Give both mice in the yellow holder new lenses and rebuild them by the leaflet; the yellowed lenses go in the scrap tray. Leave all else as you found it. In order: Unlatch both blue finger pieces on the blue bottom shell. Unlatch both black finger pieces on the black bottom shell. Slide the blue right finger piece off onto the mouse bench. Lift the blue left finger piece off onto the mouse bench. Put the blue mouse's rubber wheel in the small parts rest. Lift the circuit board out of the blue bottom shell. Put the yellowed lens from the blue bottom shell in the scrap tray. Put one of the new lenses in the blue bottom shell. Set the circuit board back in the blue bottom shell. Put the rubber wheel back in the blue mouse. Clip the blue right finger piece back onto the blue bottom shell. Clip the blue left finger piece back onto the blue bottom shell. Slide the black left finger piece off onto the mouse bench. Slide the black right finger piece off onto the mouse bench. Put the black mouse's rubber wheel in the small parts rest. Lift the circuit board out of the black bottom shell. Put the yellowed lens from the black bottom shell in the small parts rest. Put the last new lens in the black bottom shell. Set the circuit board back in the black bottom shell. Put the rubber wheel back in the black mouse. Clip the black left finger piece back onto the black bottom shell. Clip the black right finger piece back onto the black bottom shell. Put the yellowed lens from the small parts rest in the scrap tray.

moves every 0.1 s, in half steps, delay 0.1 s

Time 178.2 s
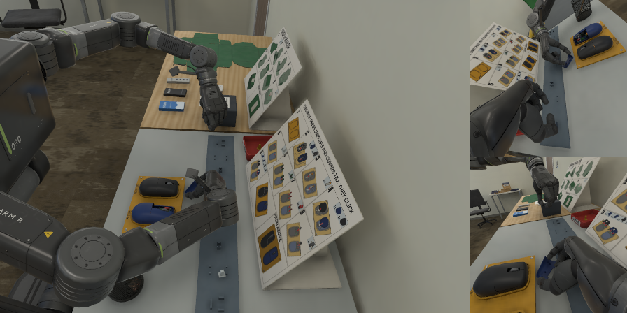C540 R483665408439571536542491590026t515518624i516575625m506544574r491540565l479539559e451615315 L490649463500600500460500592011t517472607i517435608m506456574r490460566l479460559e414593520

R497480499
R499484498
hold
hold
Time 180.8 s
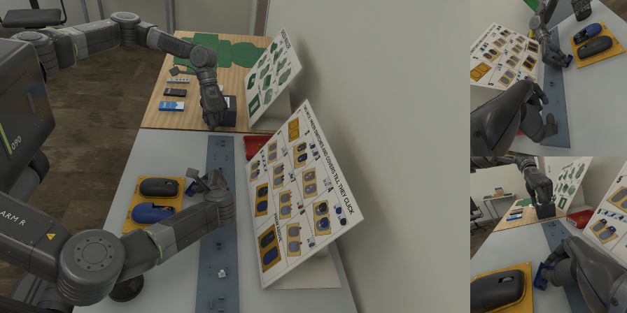C540 R484667413442569543549488586000t515539625i516555626m507543574r490540566l478539560e450618316 L490649463500600500460500592011t517472607i517435608m506456574r490460566l479460559e414593520

Rt501502499
Rt501506498i501493498m500500498r500500498l501500498
Rm500500497r500500497
Rm500500497r500500497l501500497
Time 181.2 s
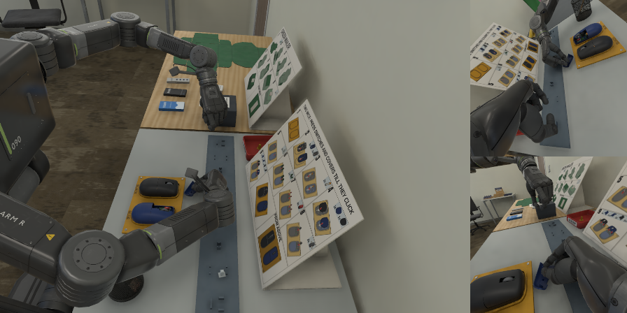C540 R484667412442569543549488586000t515540625i516553626m507543573r490540565l479539559e450618316 L490649463500600500460500592011t517472607i517435608m506456574r490460566l479460559e414593520

Rt500506498m500500497r500500497
Rm500500497r500500497l500500498
Rm500500497l500501498
hold
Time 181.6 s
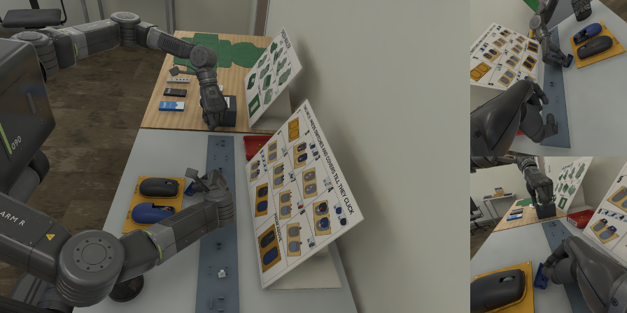C540 R484667412442569543549488586000t515541624i516553626m507544569r490540562l479539556e450618316 L490649463500600500460500592011t517472607i517435608m506456574r490460566l479460559e414593520

Ri501495498r500501499l500501499
Rr500501499
Rt501503499
Rt501501499i500498499m500500501r500500501l500499501
R499498498t501496500i500503500m500500504r500500502l500500502
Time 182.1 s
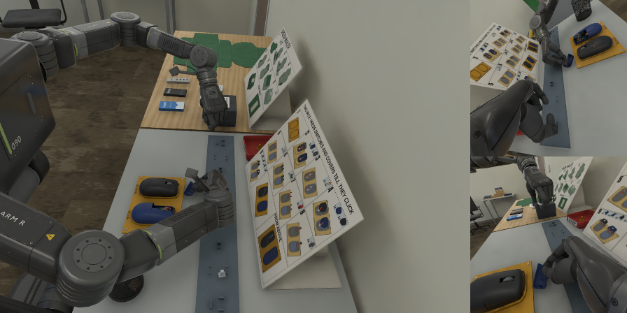C540 R484667412442569543549488586000t515541624i517552625m507544568r490541560l478541555e450618316 L490649463500600500460500592011t517472606i517435608m506456574r490460566l479460559e414593520

Rt500494500i499507500m500500506l500500502
Rt500494501r500500502l500500502
Rr500500502
Rr500500502l500500502
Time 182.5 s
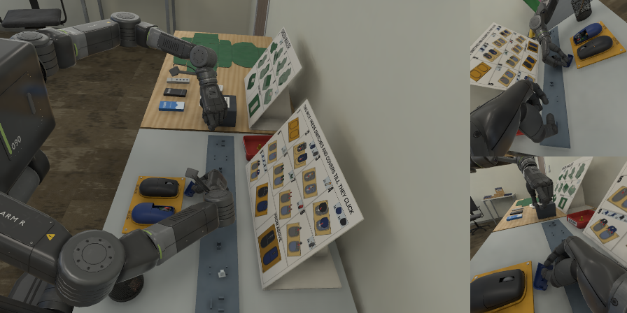C540 R484667412441569543549488586001t515535624i516558625m507544574r490541563l478540557e450618316 L490649463500600500460500592011t517472606i517435608m506456574r490460566l479460559e414593520

Rr500500502
Rr500500502l501500501
hold
Rr500499501l501499501
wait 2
R498498501493498499500
R496496502482494500500
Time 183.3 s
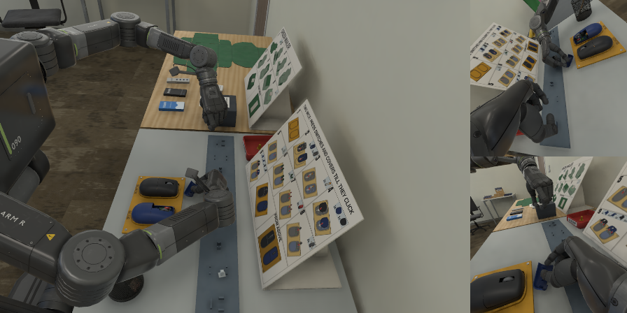C540 R484667412442569543549488586002t515534625i516559625m507544574r490540566l479539560e450618316 L490649463500600500460500592011t517472607i517435608m506456574r490460566l479460559e414593520

R496494505475492500500
R495496503475492500500e521456527
R493498504481494499500
R494498501490496498500
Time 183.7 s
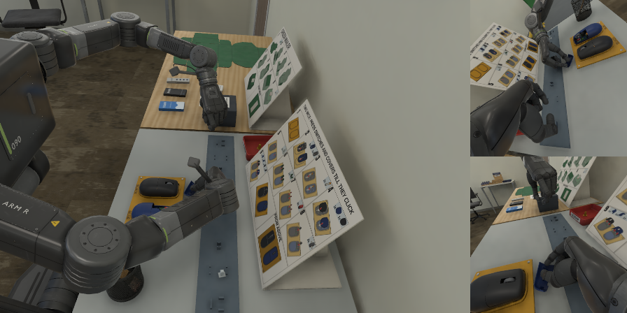C540 R483667413440574530545500589002t515534625i516559625m507544574r490540566l479539560e453612320 L490649463500600500460500592011t517472606i517435608m506456574r490460566l479460559e414593520

R491500500
R493500499
R493502499
R494500501
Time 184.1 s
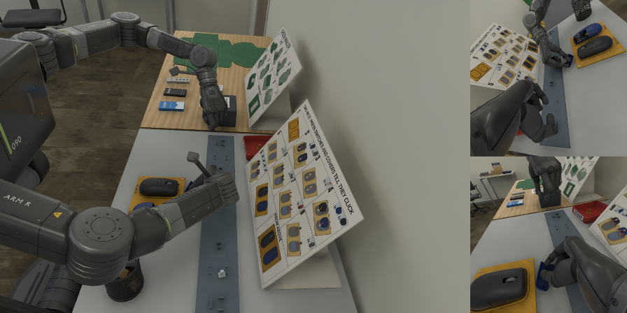C540 R482667413440576526544504590002t515534625i516559625m507544574r490540566l479539560e454610321 L490649463500600500460500592011t517472606i517435608m506456574r490460566l479460559e414593520

R494500501
hold
Ri500501500
hold
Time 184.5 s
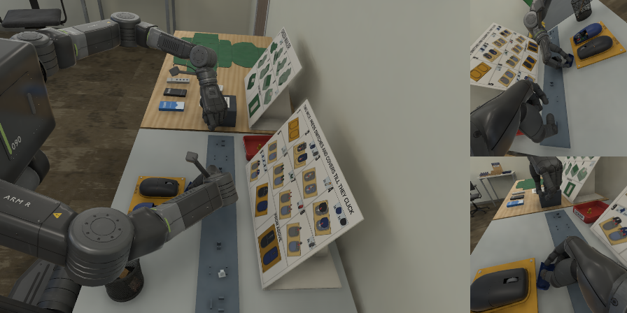C540 R482668414440576526544504590002t515534625i516559625m507544574r490540566l479539560e454610321 L490649463500600500460500592011t517472607i517435608m506456574r490460566l479460559e414593520

hold
R496496497
R497494499t500500499
R497494499500494500500
R496494502500490500500
R494498501500490500500
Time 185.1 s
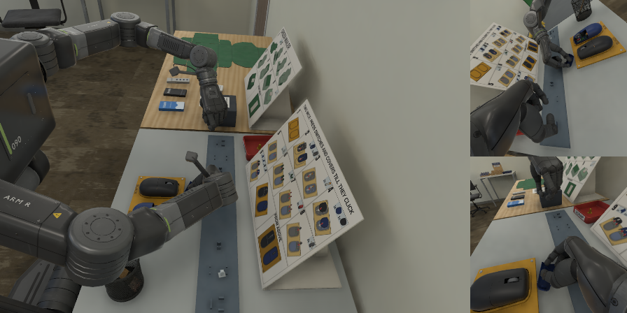C540 R482667414439576525543504590002t515534624i516559625m507544574r490540566l479539560e454610321 L490649463500600500460500592011t517472606i517435608m506456574r490460566l479460559e414593520

R494500501
hold
R497500499
hold
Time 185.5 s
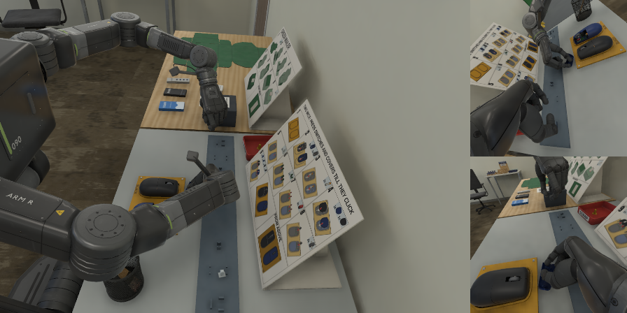C540 R481668414438576522539504592002t515534624i516559625m507544574r490540566l479539560e454610323 L490649463500600500460500592011t517472607i517435608m506456574r490460566l479460559e414593520

hold
Rt500503500i500496499
Rt501509498i502490497m500500497r500500497l500500498
Rt502515495i503485494
